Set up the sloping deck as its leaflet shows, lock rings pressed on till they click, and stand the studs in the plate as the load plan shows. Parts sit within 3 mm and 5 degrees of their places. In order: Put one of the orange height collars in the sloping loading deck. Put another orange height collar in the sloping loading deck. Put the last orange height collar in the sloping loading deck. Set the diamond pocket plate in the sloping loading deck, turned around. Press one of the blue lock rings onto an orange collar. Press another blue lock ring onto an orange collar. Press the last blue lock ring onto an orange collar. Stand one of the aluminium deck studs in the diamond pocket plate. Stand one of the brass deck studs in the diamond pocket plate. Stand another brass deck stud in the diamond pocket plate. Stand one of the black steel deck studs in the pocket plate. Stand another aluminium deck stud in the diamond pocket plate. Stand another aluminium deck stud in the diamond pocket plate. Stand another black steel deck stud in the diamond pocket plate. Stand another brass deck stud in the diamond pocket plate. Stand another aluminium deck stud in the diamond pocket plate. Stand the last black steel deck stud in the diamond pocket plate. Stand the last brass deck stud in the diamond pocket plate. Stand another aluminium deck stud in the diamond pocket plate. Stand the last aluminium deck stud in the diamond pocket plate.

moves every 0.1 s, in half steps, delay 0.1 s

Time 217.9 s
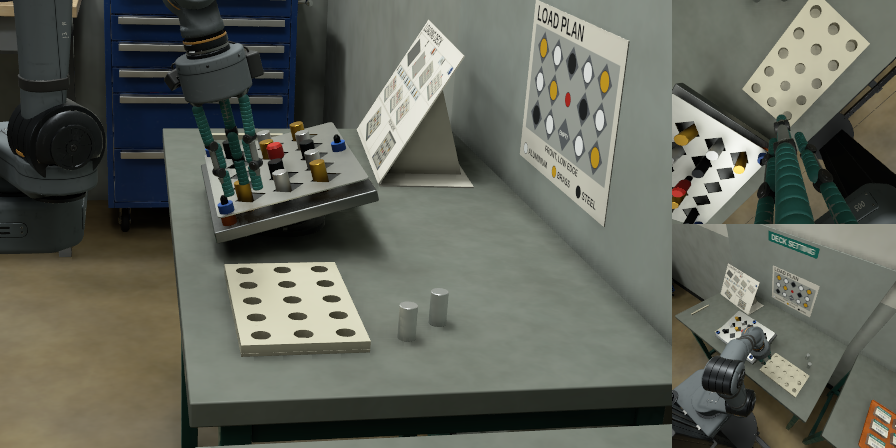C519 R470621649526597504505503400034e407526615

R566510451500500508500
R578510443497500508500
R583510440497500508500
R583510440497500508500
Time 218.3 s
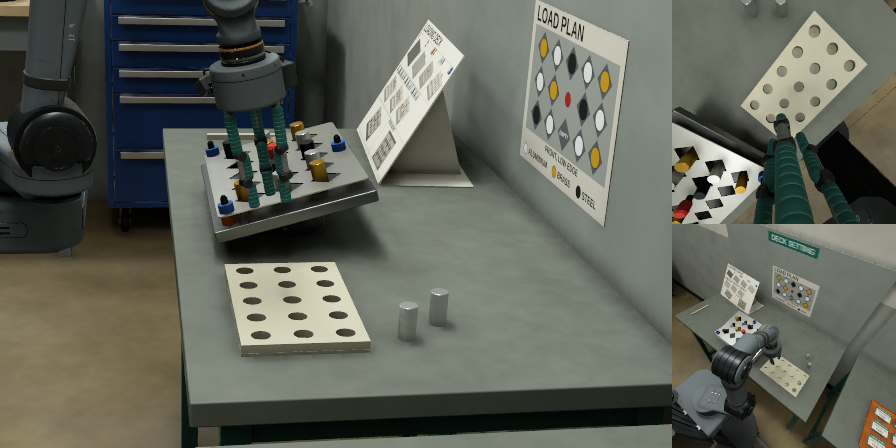C519 R482622640519598504505503400038e418527619

R583510440497500508500
R583510440497500508500
R583510440497502508500
R583510440495502507500
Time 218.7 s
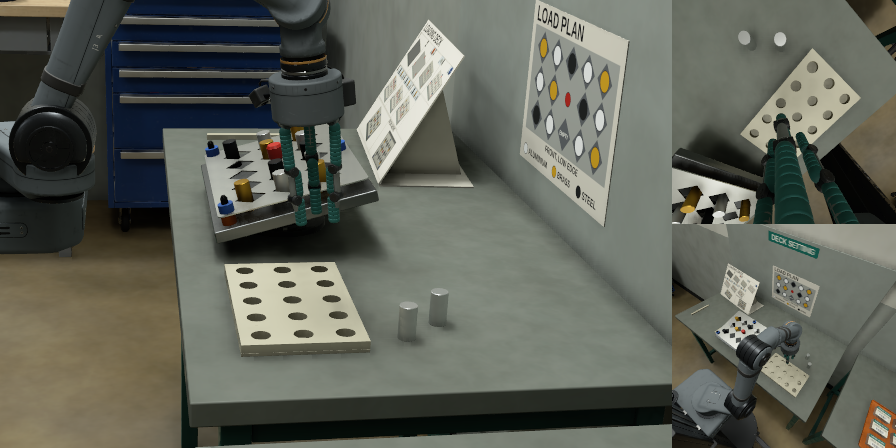C519 R500624627512599503505502400038e437532620

R582510441495500507500
R582510441497500508500
R583512440497500508500
R580514443497500506500
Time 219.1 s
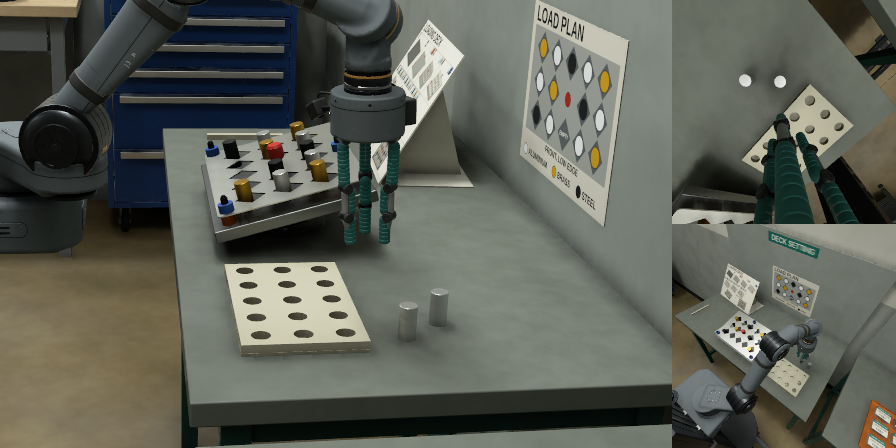C519 R518626614504600502504501400038e458542617

R558526460497500503500
R532538479497500503500
R515540492497500500500
R506534497
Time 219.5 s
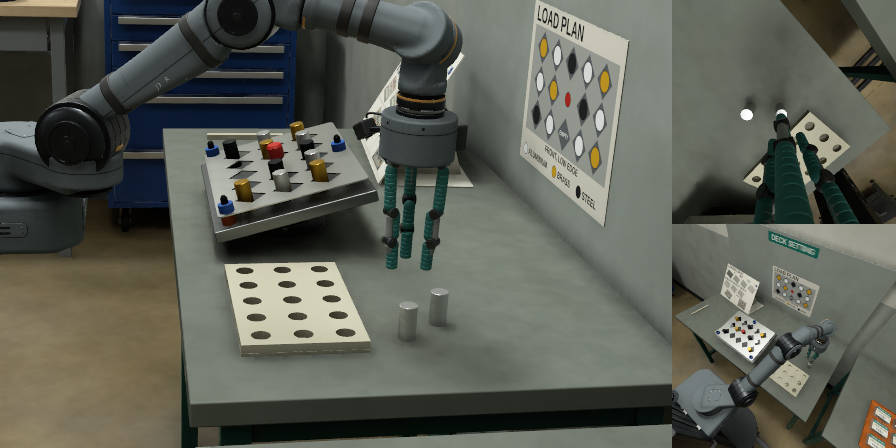C519 R530631605499600501504501400038e474554615

R500520500
R499506501
hold
hold
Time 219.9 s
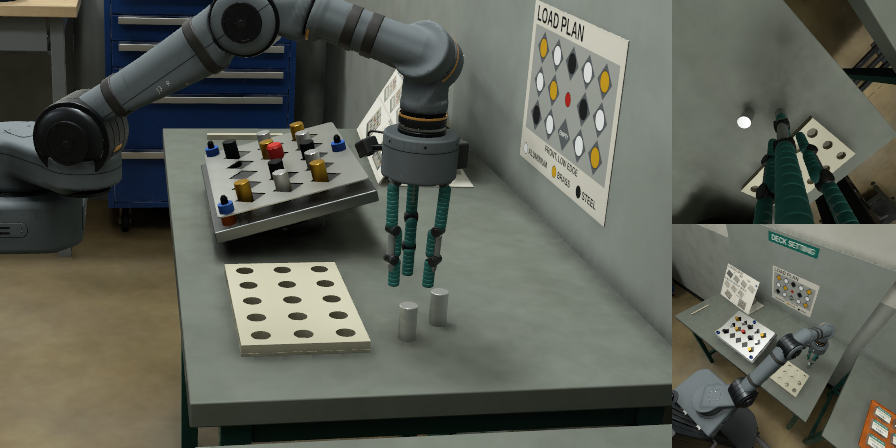C519 R531636605500600500504500400038e474555615

hold
R503522500
R503544500
R501552501e505522493
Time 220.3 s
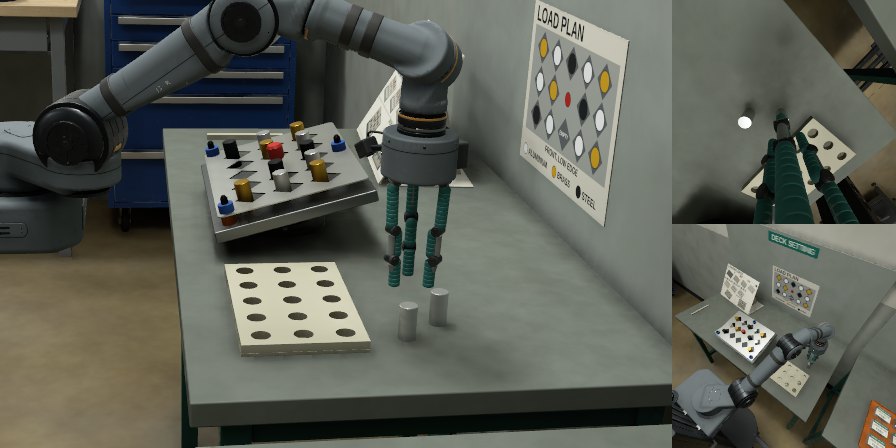C519 R531638605500600500504500400038e474555615

R501546501
R500538500
R499532501
R500518500
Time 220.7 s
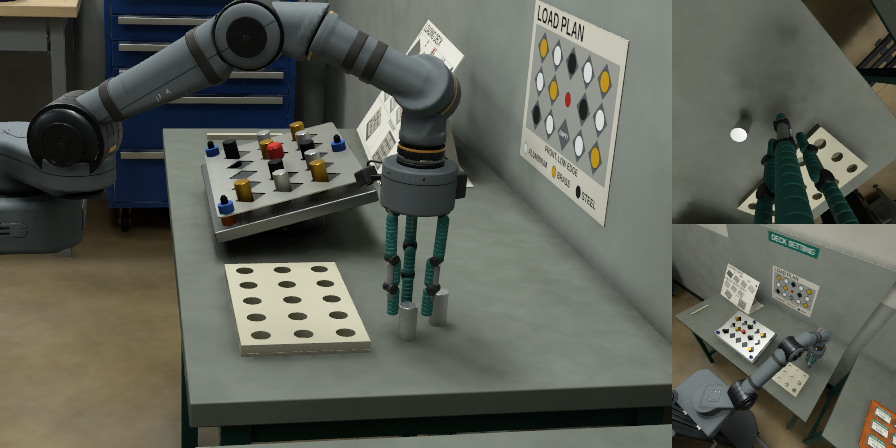C519 R531648605500600500504500400038e476560614

R500506500
hold
R500500500500500500477
hold
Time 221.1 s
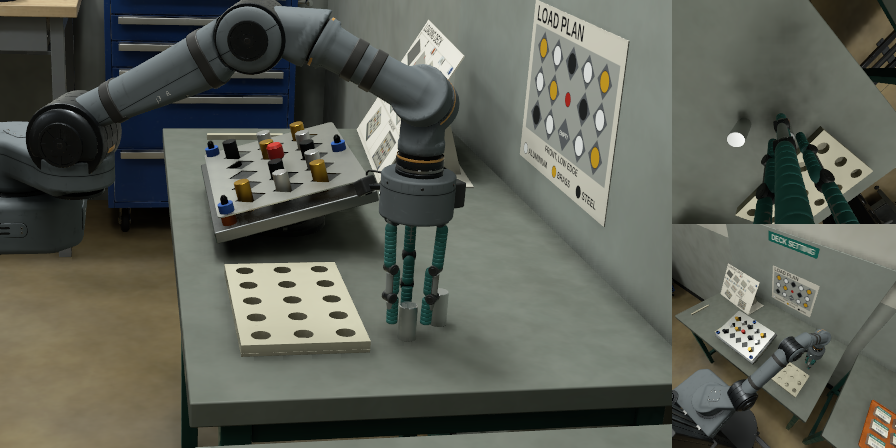C519 R531650605500600500504500400038e476560614

hold
hold
hold
hold
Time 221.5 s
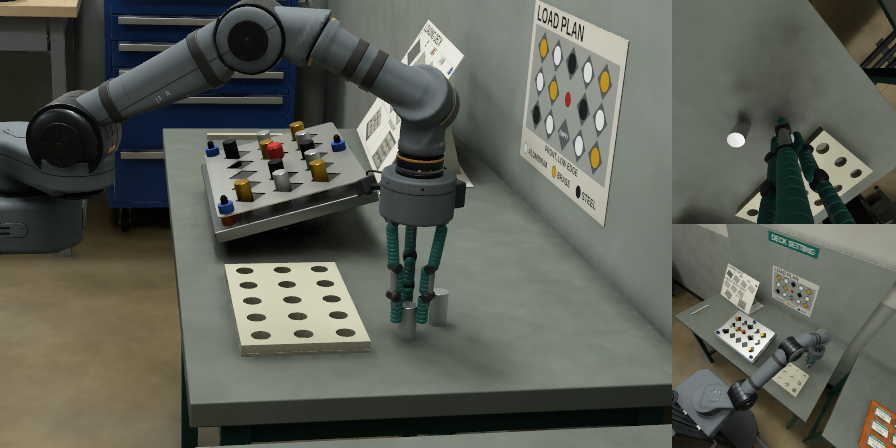C519 R531650605500600500504500400024e476560614

hold
hold
R495466507
R488434519501500499500
R468428545500500497500
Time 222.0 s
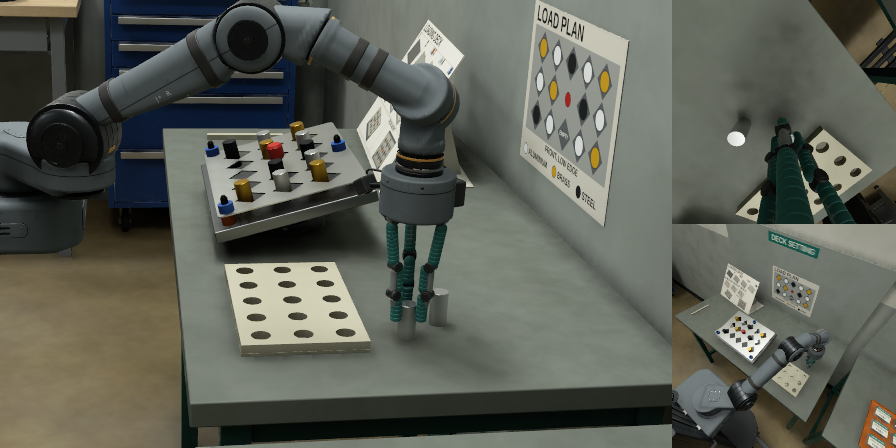C519 R531648606500600500504500400024e475559614

R449444568500500494500
R440454582500500494500
R435458583502500496500
R437460585503500497500
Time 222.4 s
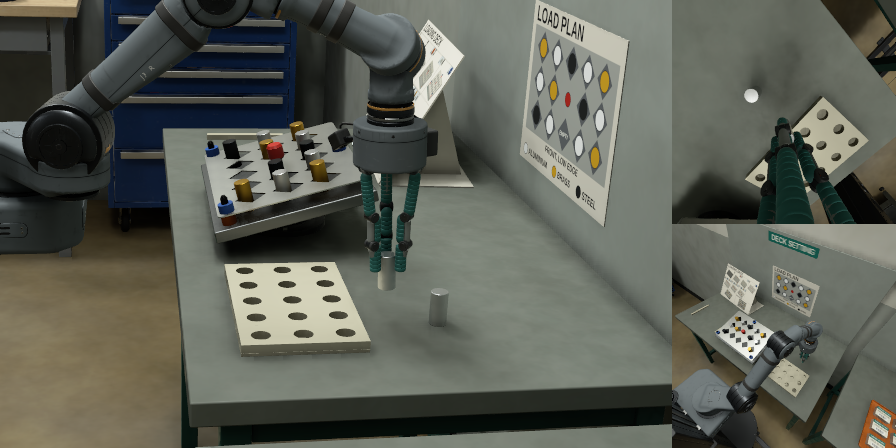C519 R522635618505600500504500400024e462545620

R438460586503500497500
R438462586502500496500
R437464588503500494500
R435466586503500494500
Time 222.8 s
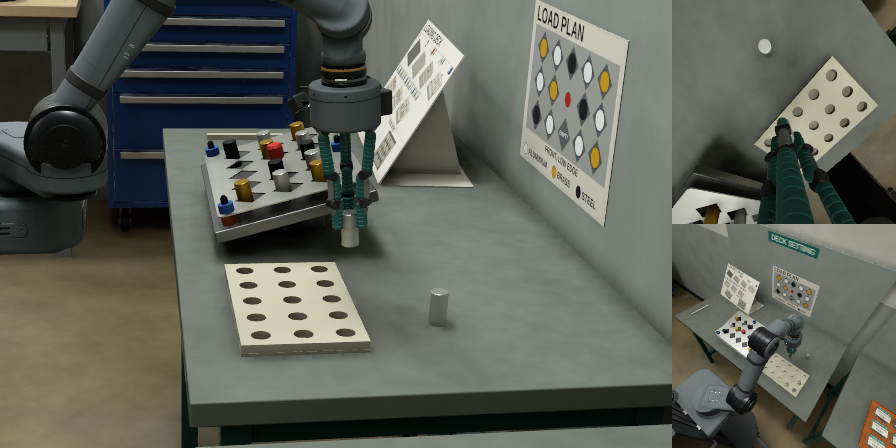C519 R508627637509600501504500400024e447535626

R435468589502500496500
R436472591502500496500
R436476591502500496500
R434480590503498494500
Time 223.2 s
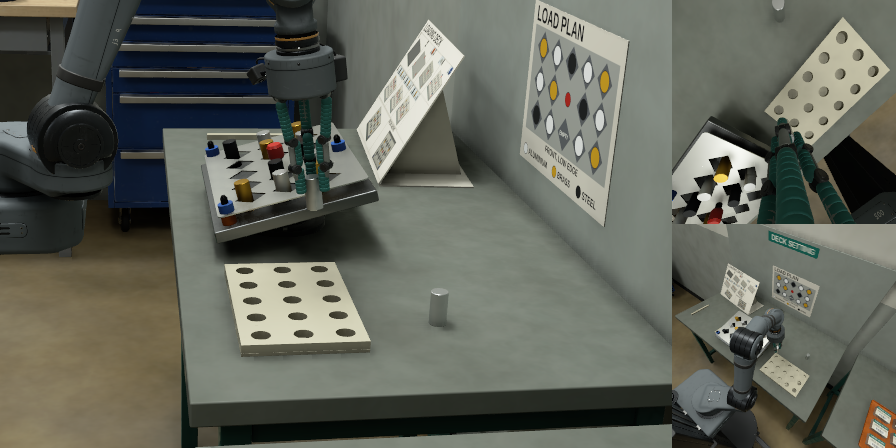C519 R494620655515599502504501400024e434529630

R434482590503498494500
R434484590502500496500
R434488590502500496500
R434490590502500496500
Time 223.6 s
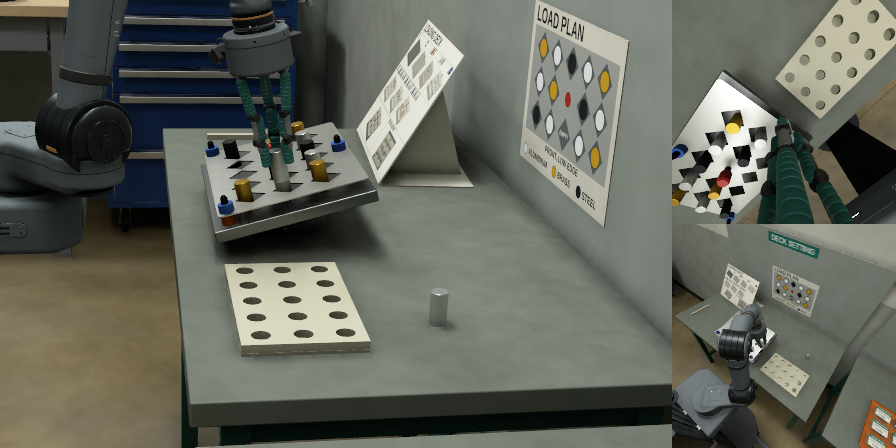C519 R480616674520598503504502400024e426527633

R434492590503500494500
R438500589503500494500
R445512582503500494500e501510545
R468532557
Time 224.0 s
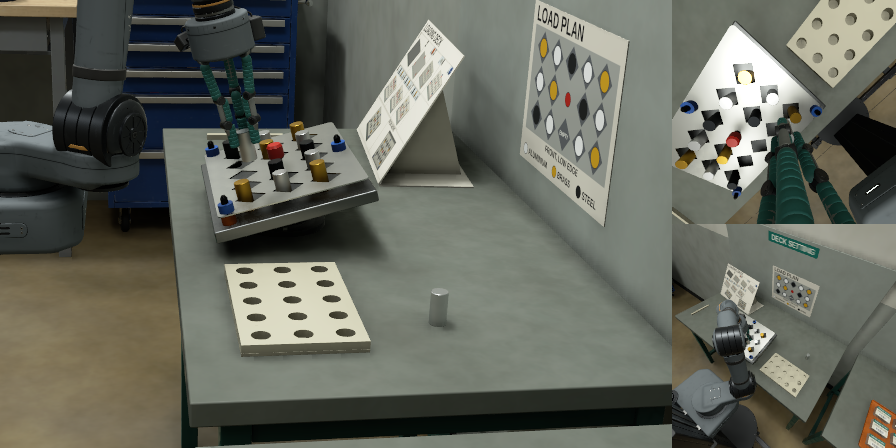C519 R466615693524597504504503400024e426527640

R490550528
R508552512
R511542503
R507522499
